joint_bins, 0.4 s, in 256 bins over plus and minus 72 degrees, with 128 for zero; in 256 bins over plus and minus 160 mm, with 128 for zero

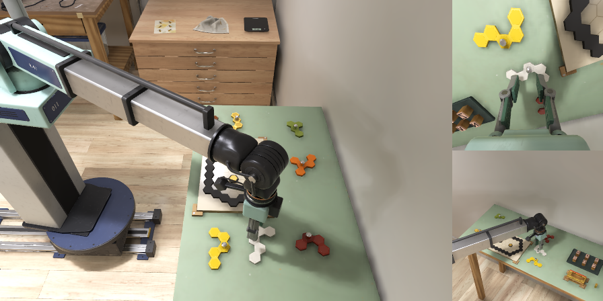R joints 26 91 204 204 0 -91 -12, 832 -374 933, -1 0 -100, 23 97 0, 32. Torso joints 660. Base. Camera 826 -778 1606, -11 69 -72, 99 16 0

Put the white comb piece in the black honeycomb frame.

128 127 128 128 128 129 129 85 128 128 128 128
